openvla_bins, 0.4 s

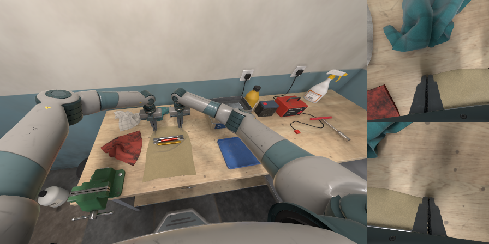R -22 27 870, 0 67 75, 99 -11 10, 3. L -197 45 854, 0 66 75, 99 -11 10, 3. Base. Head -8 48. Camera 1581, 0 -67 -75

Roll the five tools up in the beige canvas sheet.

130 124 123 130 128 130 10 128 125 122 128 128 128 7 128 128 128 128 128
